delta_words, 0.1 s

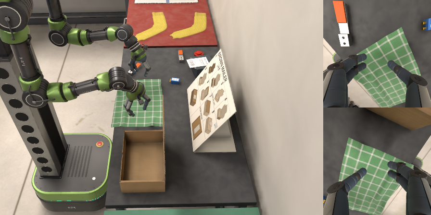R -121 1067 1043, 3 100 -1, -88 3 -47, 47, tips 0 -33 145, 12 32 146, -12 32 147. L -123 1070 1329, 4 100 1, 84 -3 -55, 47, tips 0 33 145, 12 -32 146, -12 -32 146. Base. Camera 1151, -1 71 70, 100 1 0

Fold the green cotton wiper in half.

R left 15 down 48 away 3 cw 5 tipleft 2 open 1t500500500i500499500m500500500 L left 19 down 43 near 2 tipnear 1 ccw 8 tipleft 2 open 1t500500500i500500500m500500500 B500500500
